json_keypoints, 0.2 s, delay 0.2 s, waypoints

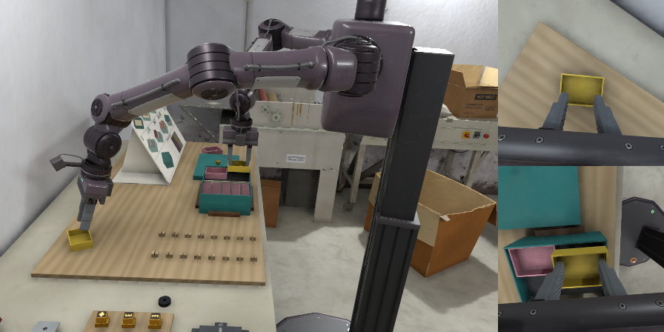R 388 -49 101, 1 1 -100, -96 -28 -1, 45. L 659 383 71, 21 20 -96, 69 -72 0, 35. Base. Camera 85 1108 592, 21 -90 -38, -97 -25 6
{"right": {"points": [386.7, -50.4, 221.2, 418.9, -40.4, 101.5, 356.1, -58.6, 101.0]}, "left": {"points": [633.8, 359.3, 185.9, 677.8, 363.1, 71.0, 640.0, 402.9, 70.9]}, "base": [0.0, 0.0, 0.000]}

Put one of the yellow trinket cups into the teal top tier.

{"right": {"points": [387.6, -51.5, 195.2, 421.0, -42.1, 75.3, 355.0, -60.7, 75.1]}, "left": {"points": [633.8, 358.5, 186.7, 678.0, 362.2, 71.8, 639.8, 402.4, 71.8]}, "base": [-0.1, -0.3, 0.000]}
